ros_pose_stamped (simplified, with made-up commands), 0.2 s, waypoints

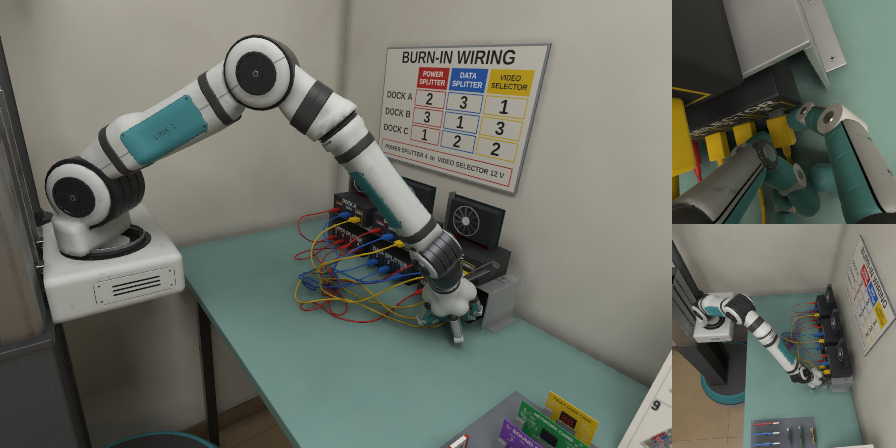R 672 -340 825, 60 13 -79, -77 -17 -61, 39, tips 0 28 99, 17 -6 147, 16 22 108, -16 22 108, -19 -5 147. Base. Camera 16 -758 1305, 56 75 -36, 81 -58 6
pose: {position: {x: 0.6715, y: -0.3401, z: 0.8251}, orientation: {x: -0.736, y: 0.595, z: -0.202, w: 0.252}}
gripper: {position: 0.0390}
thumb: {thumb_x: 0.0000, thumb_y: 0.0283, thumb_z: 0.0995}
index: {index_x: 0.0174, index_y: -0.0058, index_z: 0.1467}
middle: {middle_x: 0.0158, middle_y: 0.0221, middle_z: 0.1082}
ring: {ring_x: -0.0157, ring_y: 0.0219, ring_z: 0.1081}
little: {little_x: -0.0193, little_y: -0.0055, little_z: 0.1474}
base: {forward: 0.0000, left: 0.0000, turn_left: 0.000}

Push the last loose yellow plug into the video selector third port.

pose: {position: {x: 0.6716, y: -0.3404, z: 0.8245}, orientation: {x: -0.736, y: 0.596, z: -0.200, w: 0.251}}
gripper: {position: 0.0384}
thumb: {thumb_x: 0.0000, thumb_y: 0.0278, thumb_z: 0.0998}
index: {index_x: 0.0172, index_y: -0.0053, index_z: 0.1471}
middle: {middle_x: 0.0157, middle_y: 0.0221, middle_z: 0.1082}
ring: {ring_x: -0.0160, ring_y: 0.0216, ring_z: 0.1082}
little: {little_x: -0.0157, little_y: -0.0031, little_z: 0.1461}
base: {forward: 0.0001, left: 0.0000, turn_left: 0.000}
